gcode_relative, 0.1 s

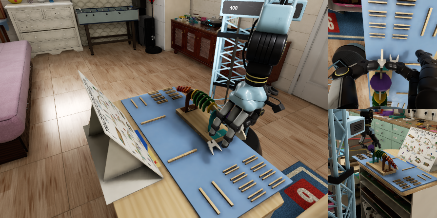R 675 120 914, -1 -3 -100, 82 -57 1, 14, tips 0 -21 158, 30 95 176, 0 16 160, -30 96 176. Base. Camera 1263 129 1348, -74 -38 -56, -46 89 -1

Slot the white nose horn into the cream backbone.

G91 G1 X0.6 Y-0.2 Z-2.2 A0.0 B0.0 C0.0 S0.0
